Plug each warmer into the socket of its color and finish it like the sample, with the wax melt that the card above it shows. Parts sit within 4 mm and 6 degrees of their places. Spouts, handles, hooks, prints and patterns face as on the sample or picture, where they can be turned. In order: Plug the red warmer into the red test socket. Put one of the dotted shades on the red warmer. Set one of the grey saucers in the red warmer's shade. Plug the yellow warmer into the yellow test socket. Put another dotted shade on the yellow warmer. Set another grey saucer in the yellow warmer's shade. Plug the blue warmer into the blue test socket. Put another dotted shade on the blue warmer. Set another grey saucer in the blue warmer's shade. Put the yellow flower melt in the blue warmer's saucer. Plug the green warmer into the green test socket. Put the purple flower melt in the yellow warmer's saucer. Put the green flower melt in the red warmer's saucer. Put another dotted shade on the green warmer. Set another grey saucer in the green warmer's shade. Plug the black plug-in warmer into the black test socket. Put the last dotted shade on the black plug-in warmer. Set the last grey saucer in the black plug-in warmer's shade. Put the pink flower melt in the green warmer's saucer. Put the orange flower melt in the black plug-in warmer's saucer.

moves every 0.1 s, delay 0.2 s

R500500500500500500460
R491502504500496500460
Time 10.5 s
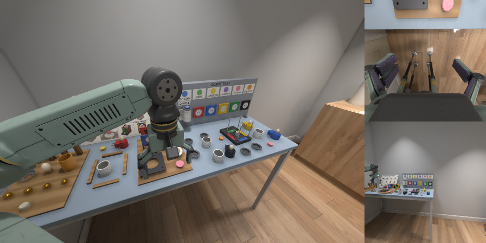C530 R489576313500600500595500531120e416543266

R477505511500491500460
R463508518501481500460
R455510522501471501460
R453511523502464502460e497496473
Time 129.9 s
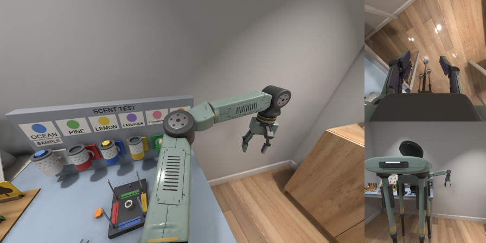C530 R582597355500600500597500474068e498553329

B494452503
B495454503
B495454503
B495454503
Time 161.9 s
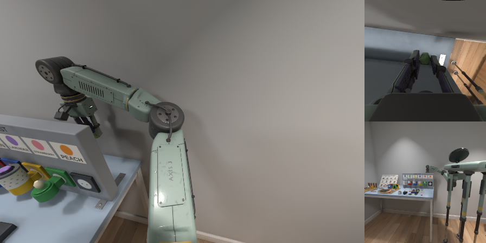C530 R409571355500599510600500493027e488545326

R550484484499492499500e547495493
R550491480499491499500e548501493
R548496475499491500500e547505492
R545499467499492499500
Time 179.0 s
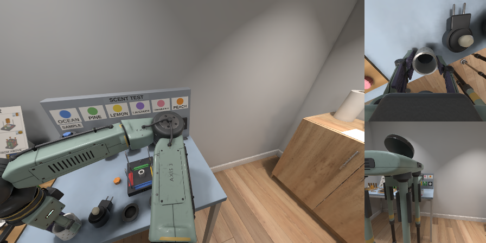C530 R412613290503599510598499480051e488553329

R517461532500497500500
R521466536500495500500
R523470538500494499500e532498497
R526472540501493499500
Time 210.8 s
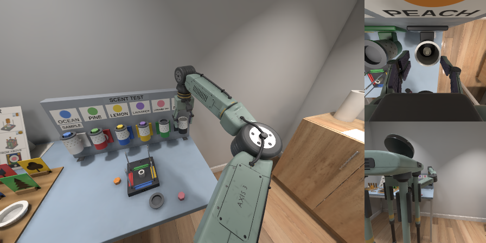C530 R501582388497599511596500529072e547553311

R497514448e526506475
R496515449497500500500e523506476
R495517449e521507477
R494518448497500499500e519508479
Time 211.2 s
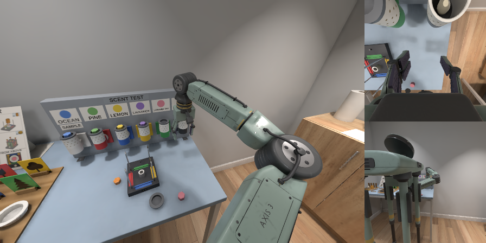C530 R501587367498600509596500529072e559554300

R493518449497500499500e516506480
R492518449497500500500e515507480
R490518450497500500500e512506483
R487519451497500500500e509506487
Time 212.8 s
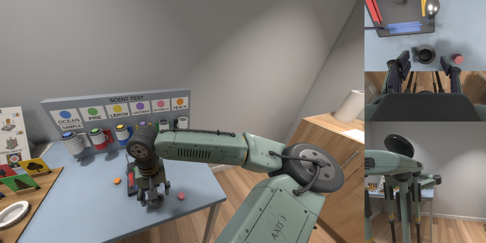C530 R475611311500600501596500529072e564556295

hold
R500510500499500500500
R500519500
R500520500499499500500
R500513500
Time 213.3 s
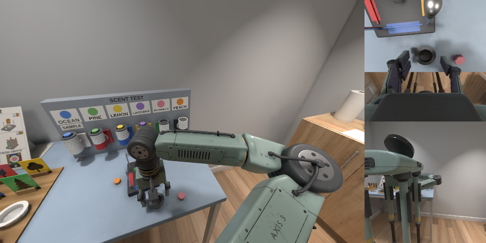C530 R475613312500600500596500529072e564557295

R500507499
hold
hold
hold
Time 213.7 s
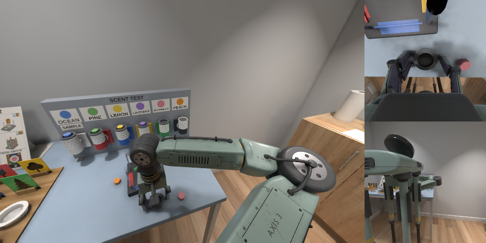C530 R475619311500600499595500530072e564560296

R500500500500500500481
hold
hold
hold
hold
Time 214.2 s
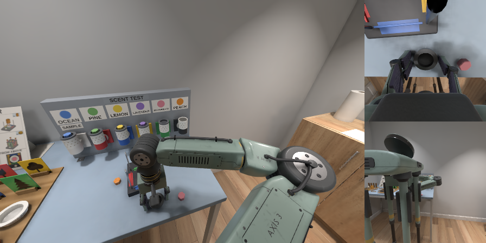C530 R475619311500600500595500530061e564560296

R500500500500500500497
R501494501
R502484502e500491495
R507471507
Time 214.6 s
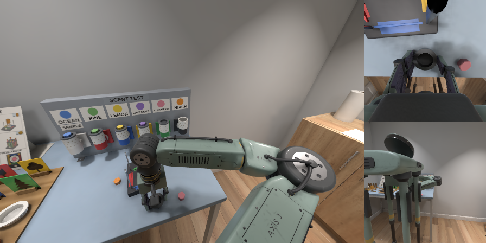C530 R475619311500600499595500530054e564560296

R515460513
R522457521
R526458529
R526463536e502494493
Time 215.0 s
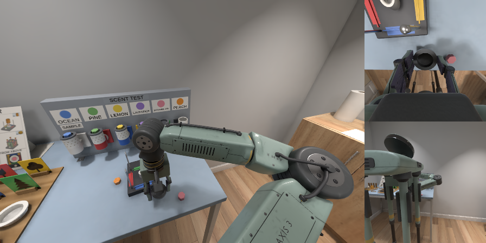C530 R478608314500600500595500530054e566556292

R523468543e497492500
R519472548e491491508
R515476551e487493515
R512478553e483492519
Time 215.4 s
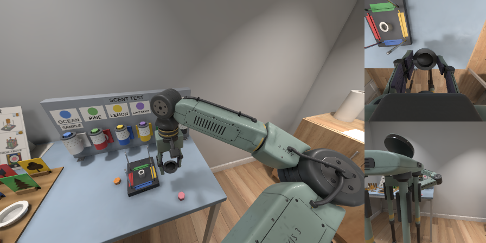C530 R490591330499600499595501530054e567554289

R510479555e480492522
R509480555e477492524
R509481555e475492524
R509482557e471491525
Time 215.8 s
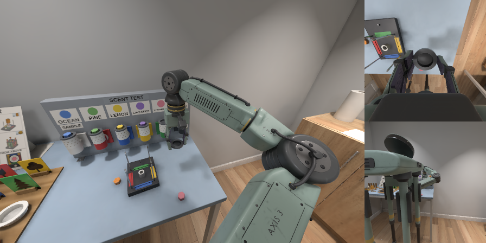C530 R494581352499600498595501530054e561551296

R508483557e468492525
R507487556e465493526
R507490558501499499500e459495528
R506495551e461497524
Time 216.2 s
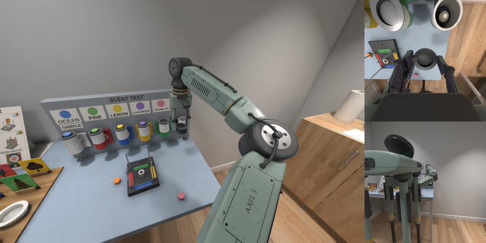C530 R498574372499600498595501530054e549548307

R504499541
R502500527
R501501513
R500501504502500499500
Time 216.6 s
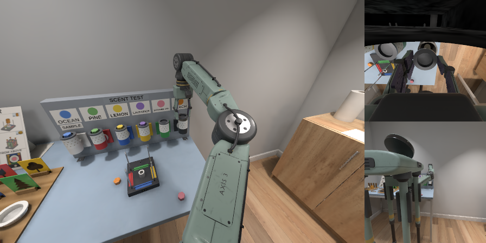C530 R500572393499600498595502531054e533547317

hold
hold
hold
R501506500
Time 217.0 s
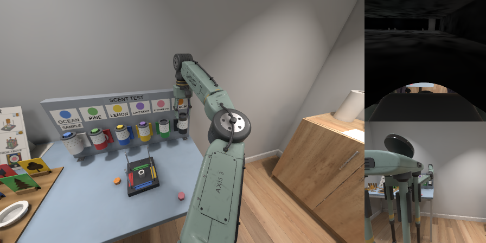C530 R500572395500600499595500531054e530547319

R501513500
R501515500
R500511500
R500505500
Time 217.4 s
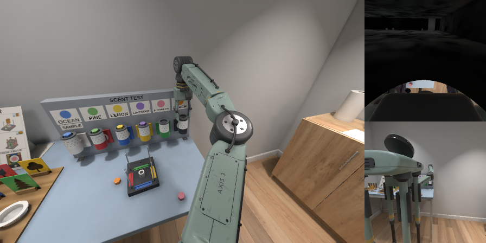C530 R501575395500600500595500531054e532548318

R500502500
hold
hold
R500500500500501500518
hold
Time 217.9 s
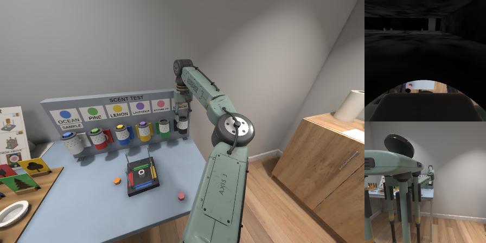C530 R501577395500600500595500531054e533550318

R500500500500500500500
hold
hold
hold
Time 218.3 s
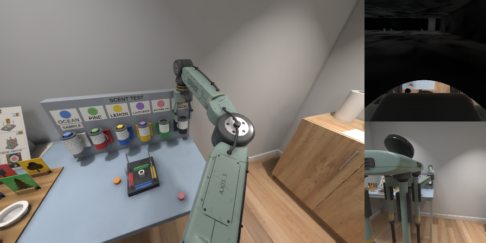C530 R501577395500600500595500530072e533550318

R500497497
R501490492
R501489480e515493488
R501496465e530496479
R501508454e540502474
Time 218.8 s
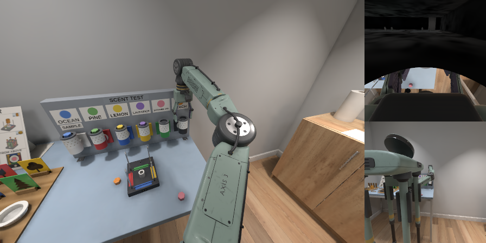C530 R501576394500600500595500531072e534549318

R500516449e541508473
R499521447499499500500e539511472
R499523448e535512472
R498525448e532514473
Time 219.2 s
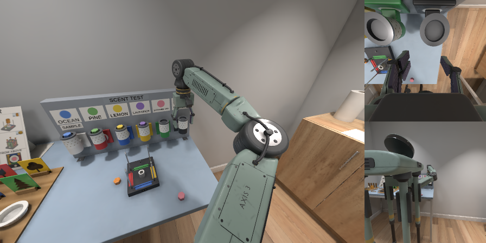C530 R501577377501600501595499530072e549549308

R498525450e528505469
R498526449499499501500e525497465
R498526449e523500466
R498527449e521508470
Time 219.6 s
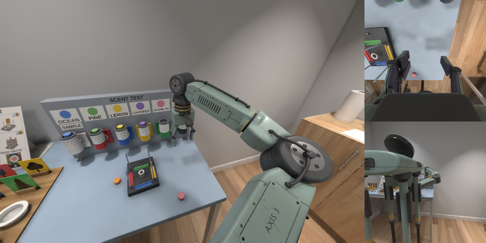C530 R500587356501600501595499531072e562553296

R498528449e520513472
R498526451e518512473
R498526450e516513474
R498523457e513512478
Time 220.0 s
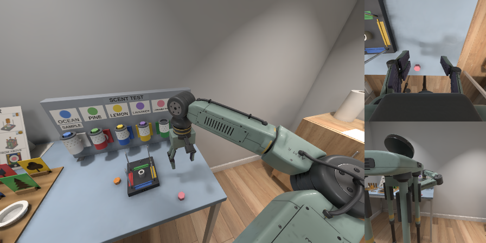C530 R500598335501600501595499532072e571554282

R498518466e510509482
R499511479499499500500
hold
R500501498
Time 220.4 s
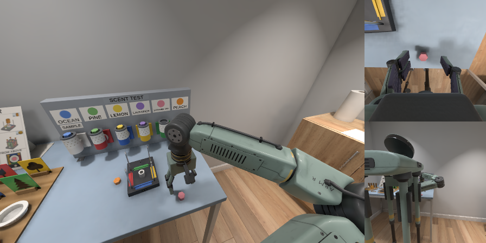C530 R499607318500600501595499532072e576559273

hold
hold
hold
R500512500500500501472
R500522500499501501500
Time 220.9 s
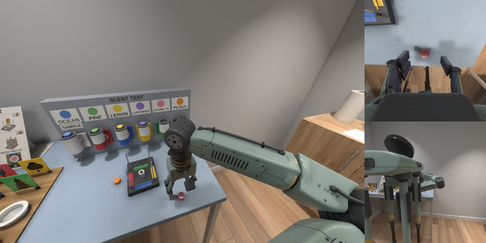C530 R499608315501600500594499533072e577560272

R500523500
R500514500
R500508500
hold
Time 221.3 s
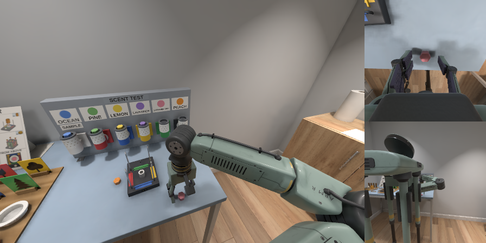C530 R499615315500600499595501532056e578563272

R500500500
hold
R500500500500500500481
R500500500
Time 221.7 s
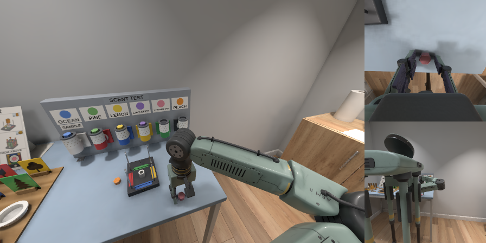C530 R499617315500600499595501532044e578564272

hold
hold
hold
hold
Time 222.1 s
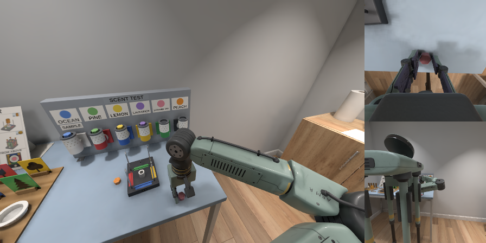C530 R499617315500600499595501532029e578564272

R500498500
R499490501
R498479505e496486502
R495468516
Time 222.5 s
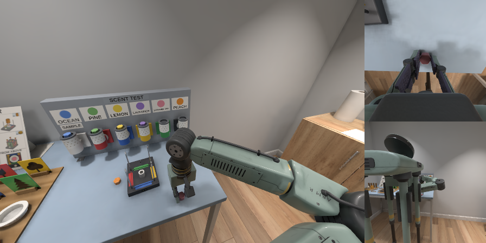C530 R499616315500600499595501532026e578564272

R492460527
R488459537500500500500
R486464541e478478530
R485467544501501500500e475479531
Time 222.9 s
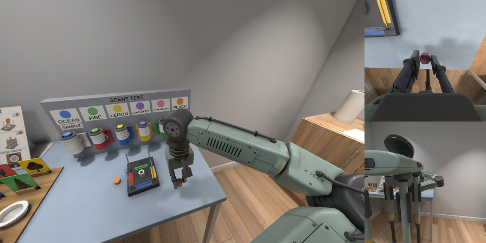C530 R496602323499600499595501532026e574557277

R485467546e473480531
R485469546e471483531
R486470546e469484530
R485470548500501500500e466485530
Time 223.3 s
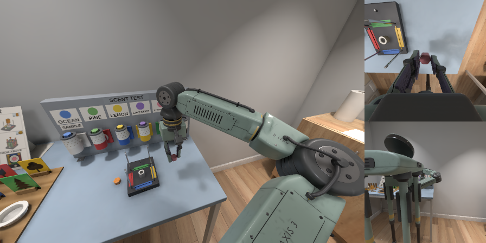C530 R491590339499600499595501531026e564549290

R485472548e464487529
R484474548e461489528
R484475550e458491528
R484480551502501499500e455494528
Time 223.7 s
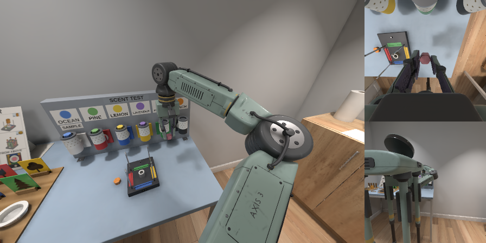C530 R484576361499600498595501530026e550543303

R484487550e454497527
R486495543e459501522
R490500532e469503516
R496502518e484502508
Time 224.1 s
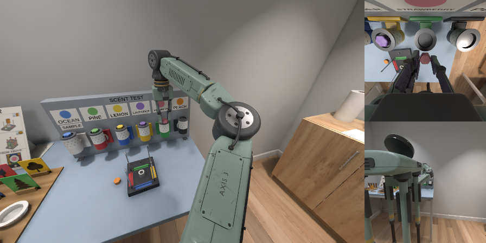C530 R477568381499600499596501530026e532540314

hold
hold
hold
hold
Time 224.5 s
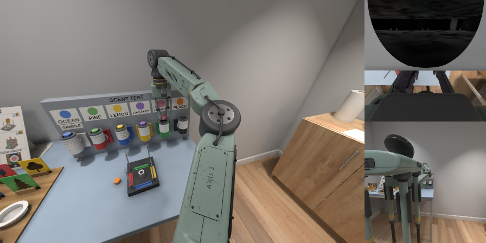C530 R476568387500600499596500530026e523541319

hold
R500507500
R499514500
R500515501
R500511501
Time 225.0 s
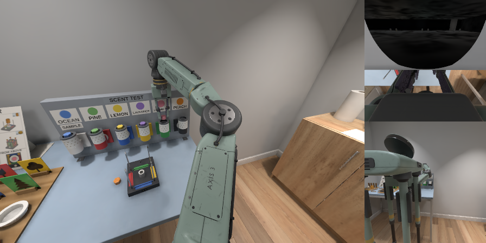C530 R476569387500600500596500530026e524541319

R500505500
hold
hold
R500500500500499500517
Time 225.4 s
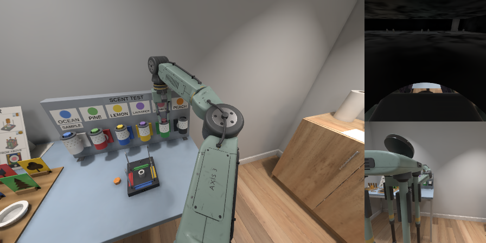C530 R475574388500600500596500530026e526544319

hold
hold
hold
R500500500500501500500
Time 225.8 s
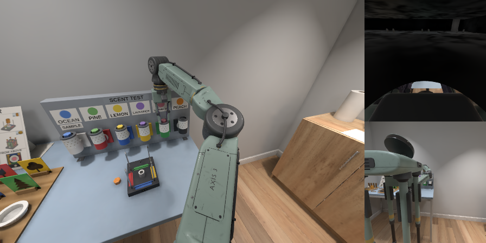C530 R475574388500600500595500530034e526544319

R499499499
R496491496
R491484490500499500500
R480483479500498500500e498488494
